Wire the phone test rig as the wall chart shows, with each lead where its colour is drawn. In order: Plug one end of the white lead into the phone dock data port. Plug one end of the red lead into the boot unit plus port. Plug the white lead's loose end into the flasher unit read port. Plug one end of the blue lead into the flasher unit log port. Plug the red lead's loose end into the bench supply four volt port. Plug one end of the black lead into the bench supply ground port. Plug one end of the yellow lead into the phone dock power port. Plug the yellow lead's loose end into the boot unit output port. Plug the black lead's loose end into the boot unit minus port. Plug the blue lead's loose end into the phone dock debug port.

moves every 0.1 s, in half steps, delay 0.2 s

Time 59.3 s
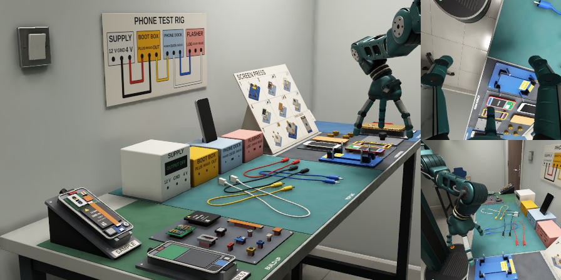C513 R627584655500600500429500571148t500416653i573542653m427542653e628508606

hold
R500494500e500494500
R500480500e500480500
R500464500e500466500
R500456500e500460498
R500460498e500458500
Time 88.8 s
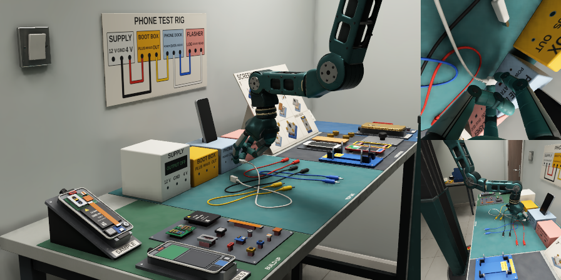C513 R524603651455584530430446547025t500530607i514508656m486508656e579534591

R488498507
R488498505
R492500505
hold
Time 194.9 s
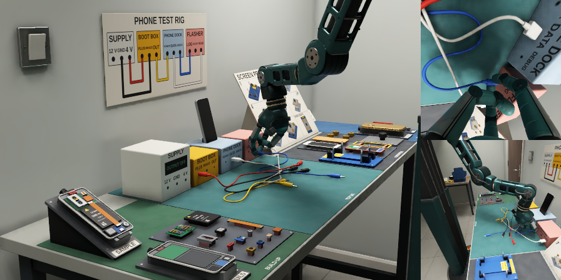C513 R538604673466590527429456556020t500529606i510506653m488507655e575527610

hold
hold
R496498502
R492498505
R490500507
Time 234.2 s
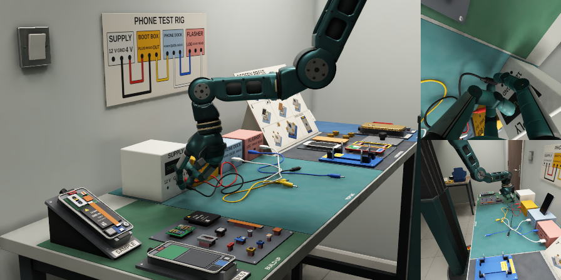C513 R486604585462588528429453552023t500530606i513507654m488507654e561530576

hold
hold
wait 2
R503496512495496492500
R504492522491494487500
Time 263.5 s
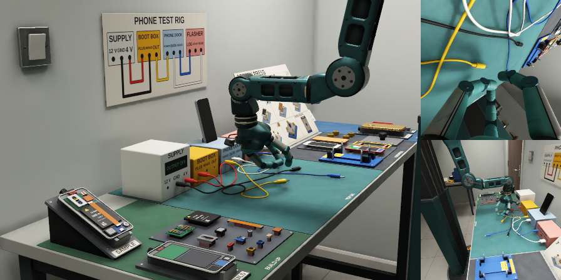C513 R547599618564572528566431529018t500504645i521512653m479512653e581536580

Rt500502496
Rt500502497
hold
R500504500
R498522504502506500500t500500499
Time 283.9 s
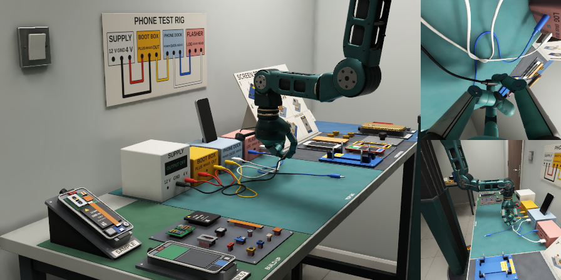C513 R551599643533578553541438567020t500529606i509505654m487508654e587536581

R447488464494436500500
R443490464496436500500
R441492462494436500500
R439496463494436498500
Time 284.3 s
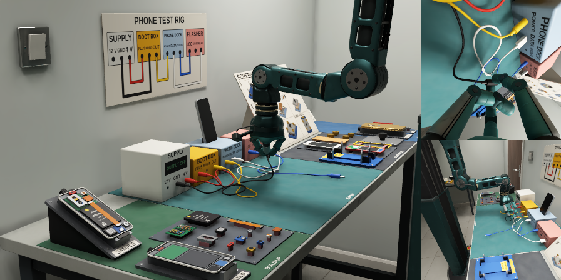C513 R539596636504580559506441580020t500529606i509505654m487508654e590536577

R435498461494436498500
R433502459494436498500
R431504461494438498500
R431506461494438496500
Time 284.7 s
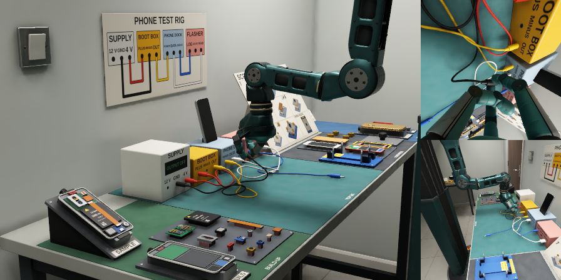C513 R525595627478583552467444576020t500529607i509505654m487508654e589536577

R431508465494442496500
R444520474496456496500
R459532485498474496500
R471538494498488496500
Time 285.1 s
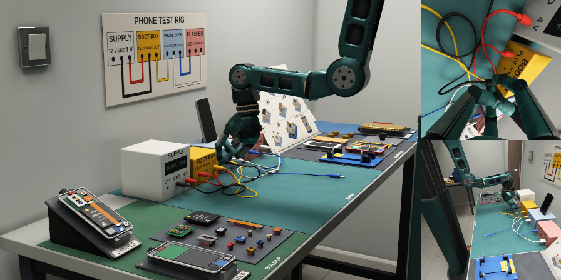C513 R510597619461585535437448557020t500529606i509505654m487508654e582536580

R482534501
R492520503
R498506500
hold
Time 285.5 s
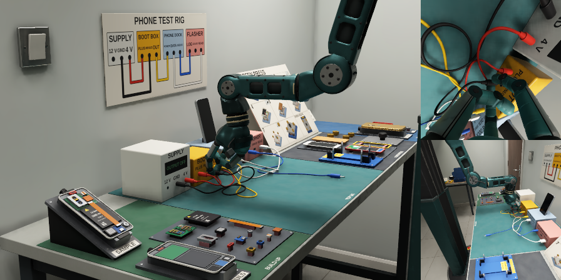C513 R504604618460587531431450552020t500529607i509505654m487508654e575534583

hold
R500500500
hold
hold
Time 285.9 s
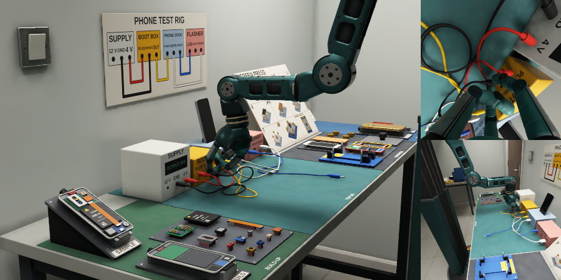C513 R504604618460587531431450552020t500529606i509505654m487508654e574534583

hold
hold
R501496508496504496500
R501494514494508494500
R499494516494508494500
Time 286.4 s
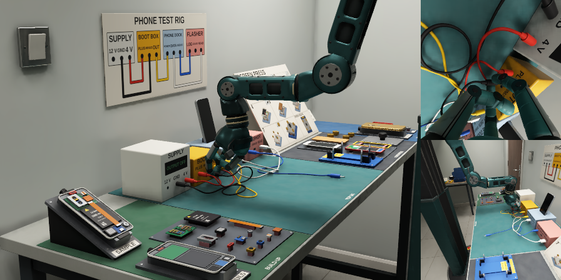C513 R504605618460587531431450552020t500529607i509505654m487508654e574534583

R501498512496504494500
R496498506
R496500502
R492500505500502500500
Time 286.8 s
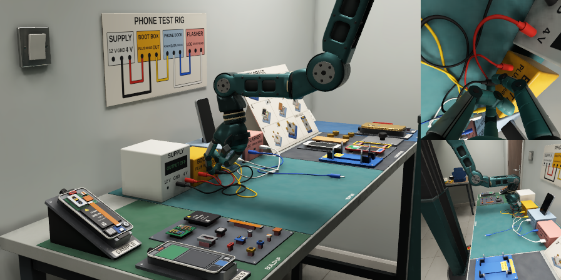C513 R504604620465589529432455557020t500529606i509505654m487508654e571533585

R490500507
R488500507
R486500507
R486498507
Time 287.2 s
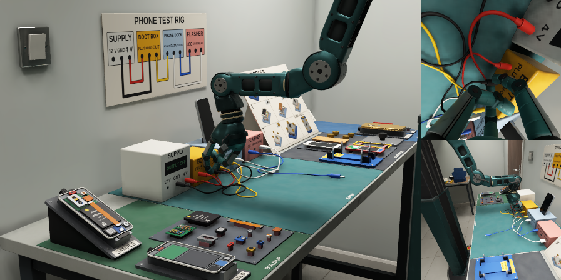C513 R503604621466590529432456558020t500529606i509505653m487508654e569532586

hold
hold
hold
R490500507504498506500
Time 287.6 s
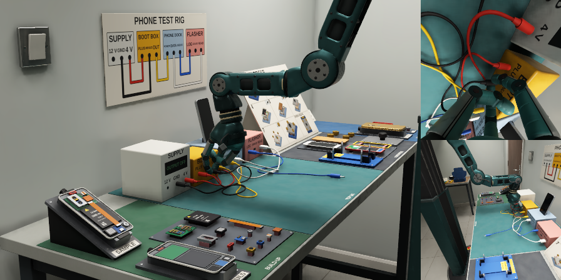C513 R502604621466590528432456558019t500529607i509505653m487508654e568532587

R489500509507496510500
R489498509509496511500
R487498509509496511500
R487498509
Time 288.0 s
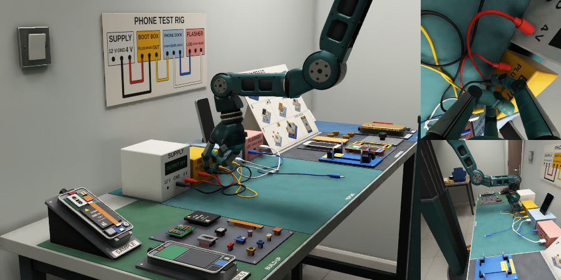C513 R502604621464588530432453557019t500529606i508505653m487508655e569532586

R485498509
hold
hold
R490498505t500500499
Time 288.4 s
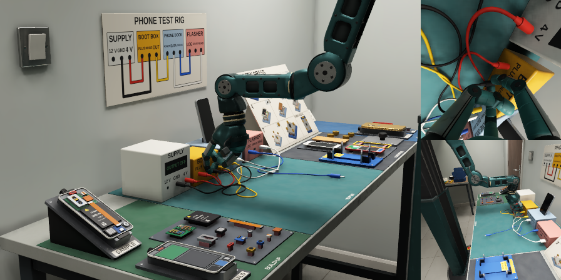C513 R502604622460586532433449554019t500529607i507504653m486508655e571533585

R494500502
R496500502
Ri488493493
Rt500500501
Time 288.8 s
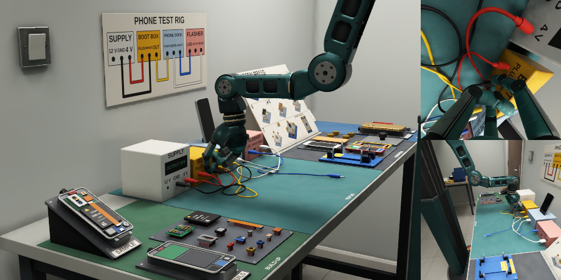C513 R502604622460586532433449554019t500529606i507504653m486508655e572533585

hold
R494500502502500502500
R492500503504502504500
R490498501505504508500
R488498501507504510500
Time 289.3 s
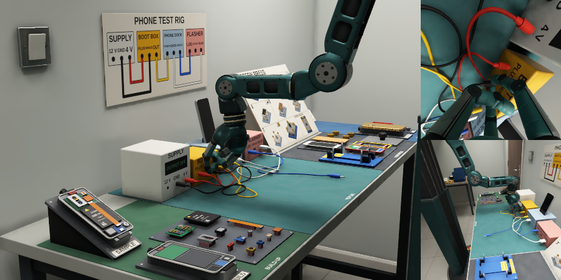C513 R502604622459585533434448554019t500529607i507504653m486508655e572533585

R486498503507504510500
R482496505
R481496508
R481496508
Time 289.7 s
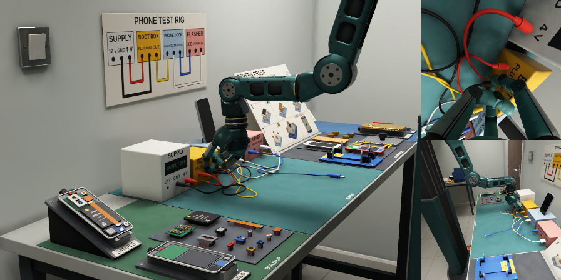C513 R502604622457582537438443554019t500529607i507504653m486508655e574534583

hold
R488496503
R494498500
R494498500
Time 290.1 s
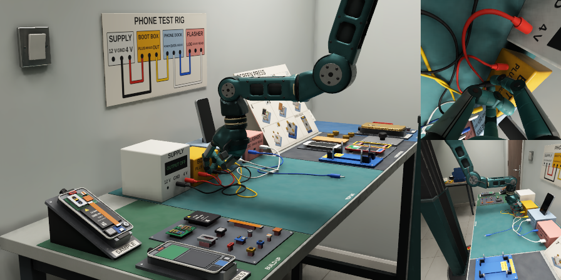C513 R502604622457582537438443554019t500529607i506504652m485508655e574534583

R494498500
hold
hold
R496498500500496502500
R500500500500492502500
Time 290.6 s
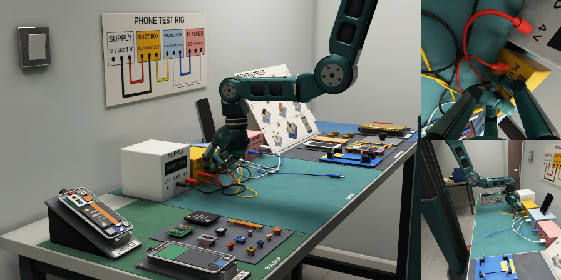C513 R502604621456582538438442554019t500529607i507504653m485508655e575534583

hold
hold
R498498498502498500500
hold
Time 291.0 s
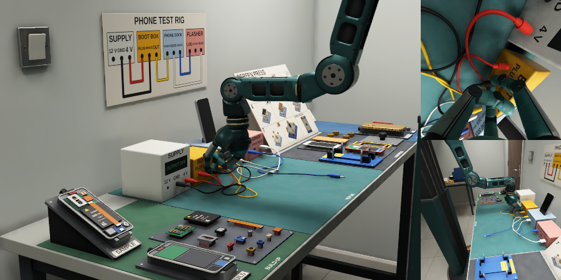C513 R502604621455582536437442552019t500529607i507504653m485508655e576534582

R498500500
hold
Ri510506500m492505501
Rt500500499m488507500
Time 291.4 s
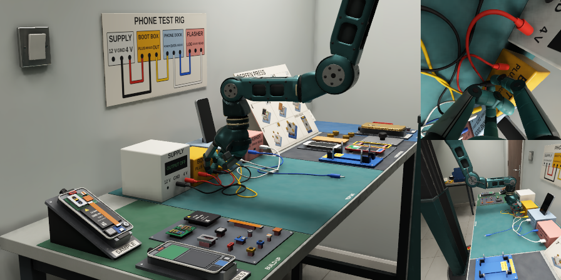C513 R502604621455581536437442551019t500529607i507504653m486508655e576534582

Ri510506499m489506499
Ri509505500m492505499
Ri503502500m499501499
Rt500500501i501501502m502499499
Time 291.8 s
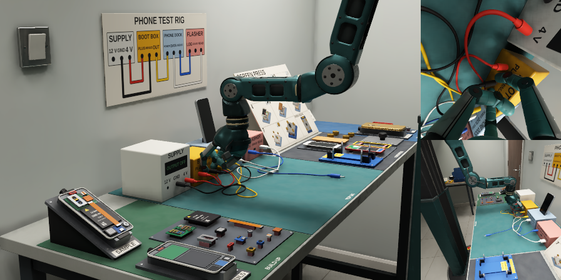C513 R501604621454581536437442551034t500529606i516509652m476514654e576534582

Ri499500502
R500500500i498499503
Ri498499502
hold
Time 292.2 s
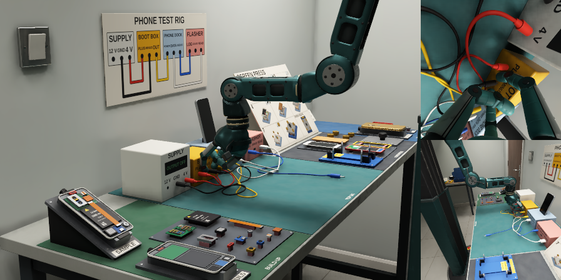C513 R502604621454581536437442551034t500529607i517510653m476514653e576534582

Ri500500498
Ri501501496
Ri502501497
R504500498500498500500i502501500
R514498495500492500500m500500499
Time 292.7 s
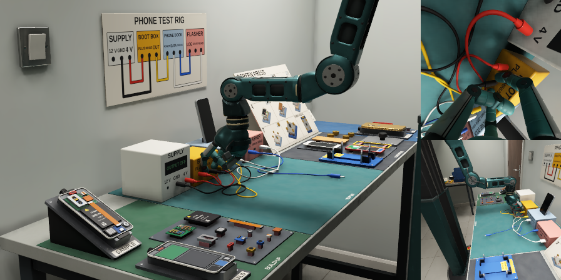C513 R502604621454581536437442551033t500529607i515509652m477514653e576534582

R523498492500486500500
R527502492500482502500
R526506494500484500500
R514504497
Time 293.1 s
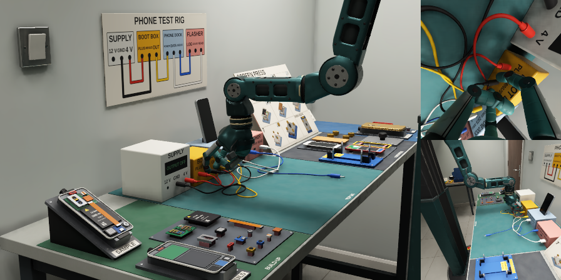C513 R504604620453581534434442547034t500529607i518510652m477513653e579535581

hold
hold
hold
Ri486492498m512493501
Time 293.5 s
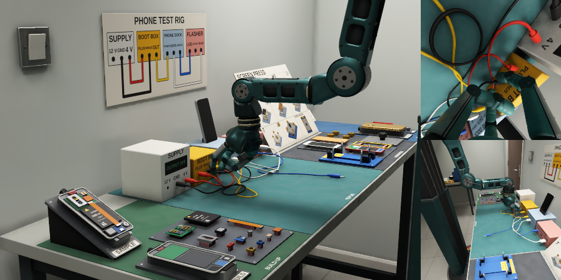C513 R508604619450581530431442542034t500529607i518510652m477513652e582536580

Ri484491495m514492498
Ri486492495m516491496
Ri493496496m514492494
Ri492495495m518490491
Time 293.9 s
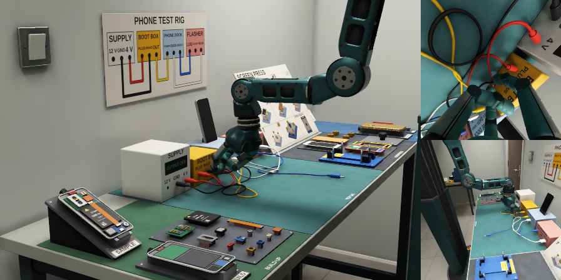C513 R507604619450581530431442542021t500529607i508504651m485509653e582536580

Ri488493492m518489490
Ri485491489
Rt500500499i481489485
Ri480489484
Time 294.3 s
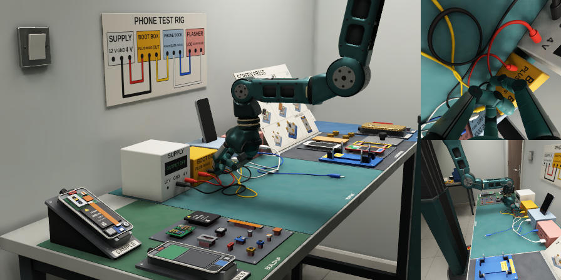C513 R507604619450581531431442543015t500529607i505503650m489506653e582536580

hold
hold
R498498496500502502500
R496498494500506502500
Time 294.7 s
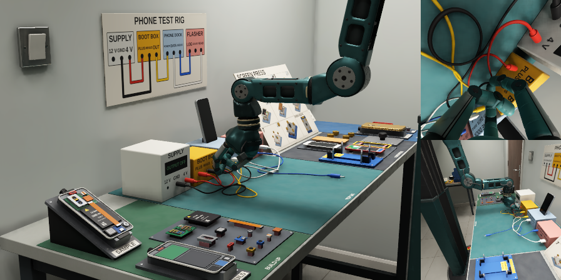C513 R507604620450581531431442543015t500529606i505503650m489506653e582536580

R492498497
R486498503500502500500
R483498507
R477496512
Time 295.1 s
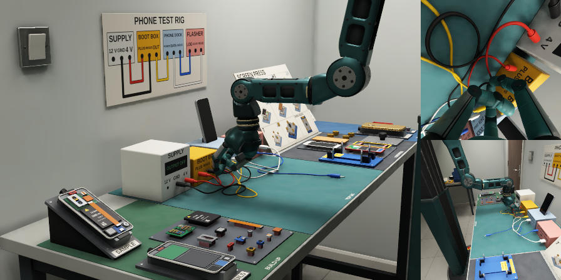C513 R507604619451581532432442545015t500529606i505503650m489507653e582536580

R473494514t500500499i494496495
R471494514i491495493
R471492514t500500501i488493491
Ri484491488
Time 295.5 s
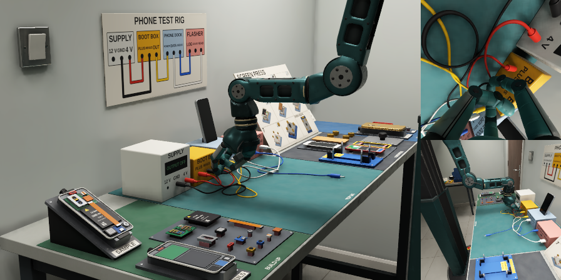C513 R506605619453582532432443546015t500529605i505503649m489506652e579535581

R479496512i481489486
R479498512
R479500512
hold
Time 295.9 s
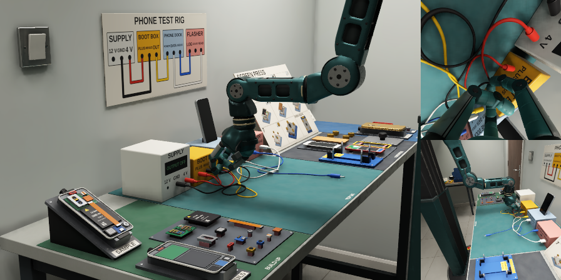C513 R505604620453582532432443546015t500529606i505503649m489506652e579535582

R479498512
R479496512
R483496509
R488496505
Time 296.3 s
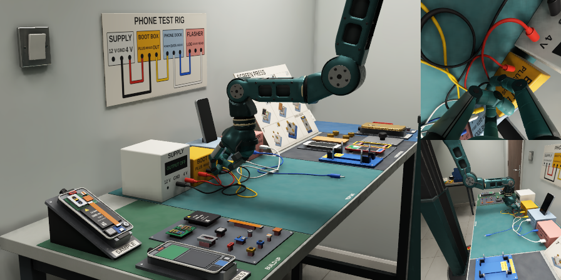C513 R505604620452582532432443546015t500529607i505503649m489506652e578535582

R492498503
R496498500
R496498500502498502500
hold
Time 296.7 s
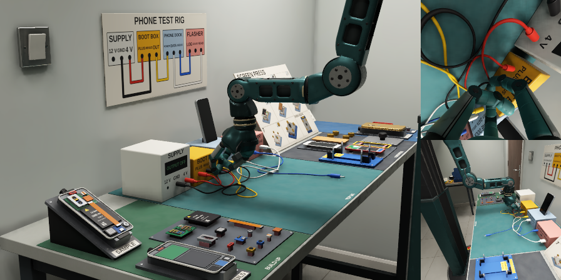C513 R505604620452582532432442546015t500529606i505503649m489506653e579535581

hold
hold
Ri509505501m500500498
Rt500500499i510506499m490506498
Ri510506499
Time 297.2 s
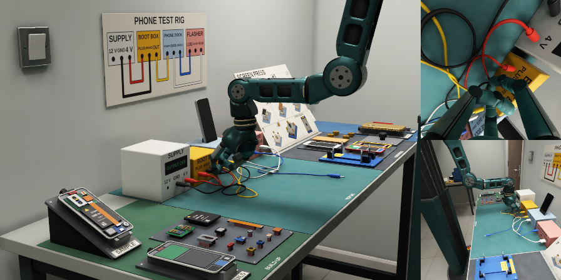C513 R506604620452581532432442545015t500529607i505503649m489506653e580535581

Ri511507499m489506498
Ri509505502m494503501
Rt500500501i505503504m499501502
Rm501499503
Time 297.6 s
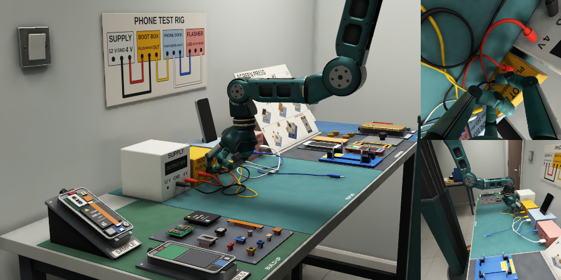C513 R505604620451581532432441545032t500529605i517510648m479512650e580535581

hold
hold
hold
R506480498502500504500
R514460495504502506500
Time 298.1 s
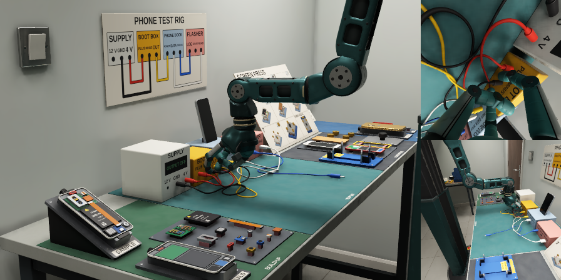C513 R505604620451581532432441544035t500529606i521512652m479512653e580535581

R527450492507516508500
R540454493507532508500
R548470496504548506500
R552486500502560504500
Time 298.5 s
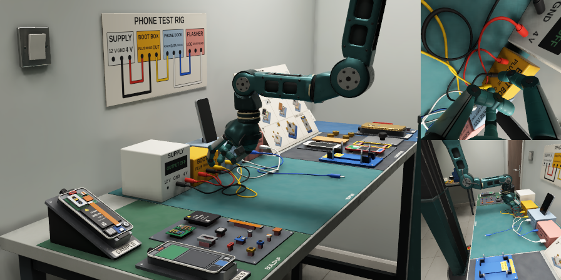C513 R508597619450578537436438546035t500529606i521512652m479512653e585536578

R552494504502564502500
R551496506502564502500
R553498506502564500500
R553498506502564500500
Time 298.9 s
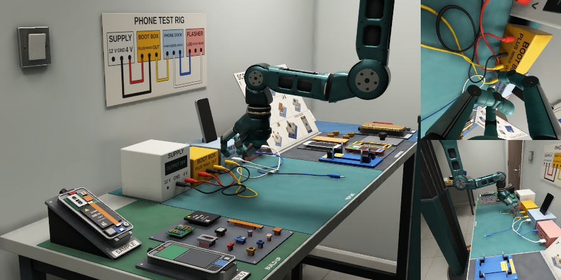C513 R519593619466576556461435565035t500529606i521512652m479512653e593537575

R553500506502562500500
R551500508502562500500
R551502510502564500500
R551502510502564500500
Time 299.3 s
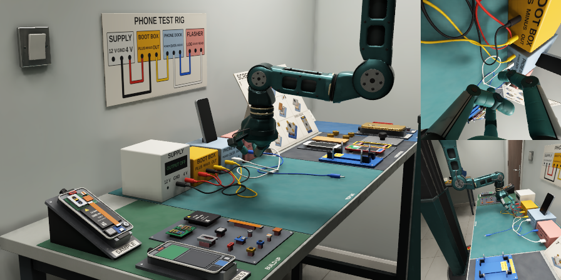C513 R531592621495575566494434574035t500529606i521512652m479512653e595537574

R553502510502564500500
R553502512502564500500
R553504514502564498500
R551504516502564498500
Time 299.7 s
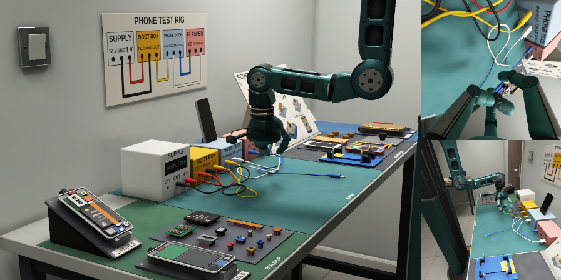C513 R543593623526574562528433568035t500529606i521512652m479512653e594537574

R553506516502564498500
R555506516502562498500
R555508516502562498500
R556508518502562498500
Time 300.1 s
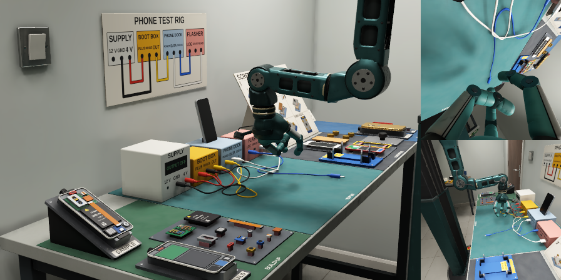C513 R555594625553573544556431547035t500529607i521512652m479512653e592537575

R558508518502562498500
R558510518502562498500
R560510519502564498500
R560510519500562498500
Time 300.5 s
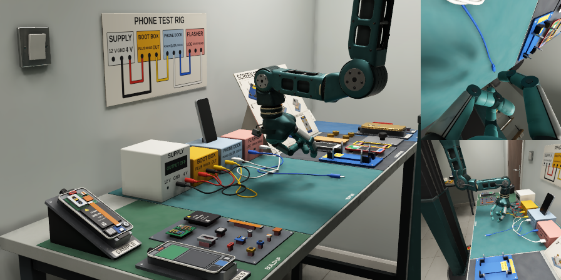C513 R568595628568572516569430517035t500529606i521512652m479512653e590536578

R560510518500558498500
R553510514500552498500
R543508511500542498500
R529504510502528498500
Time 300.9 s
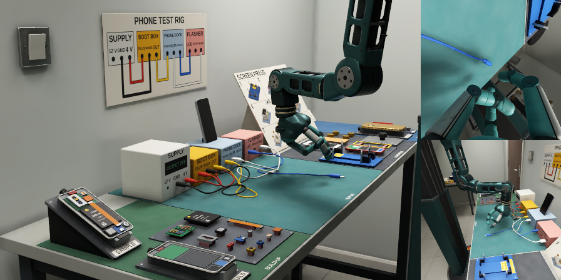C513 R581598631569571484569429484035t500529607i521512652m479512653e588536582

R514502505502514498500
R504500500500504500500
hold
hold
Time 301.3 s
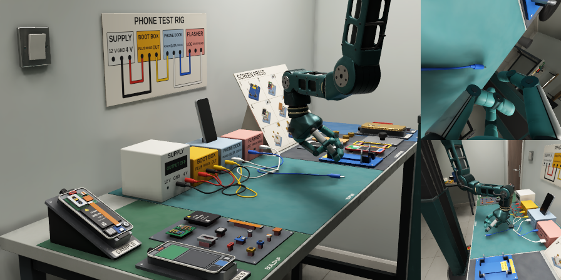C513 R587599633564570468563428469035t500529606i521512652m479512653e588536586

Rt500496511
Rt500483529
Rt500477533
Rt500481523
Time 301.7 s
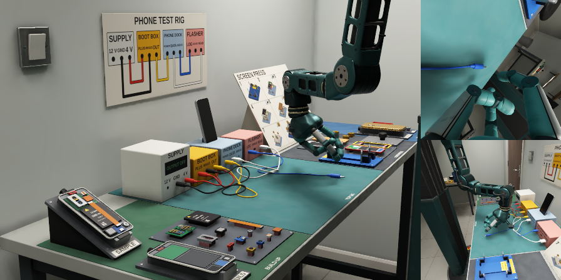C513 R587599632564570468563429469034t500528609i521512652m479512653e588536586

Rt500488512
hold
hold
Rt500503496
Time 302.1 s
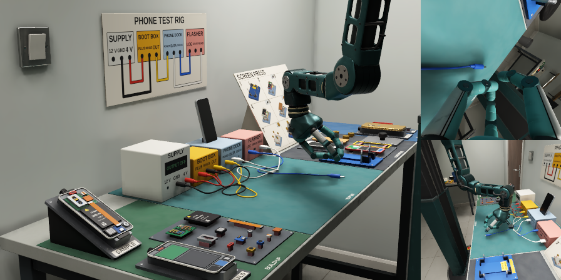C513 R587599632564570468563429469019t500505644i521512652m479512653e588536586

hold
Rt500503496
Rt500502497
Rt500501497
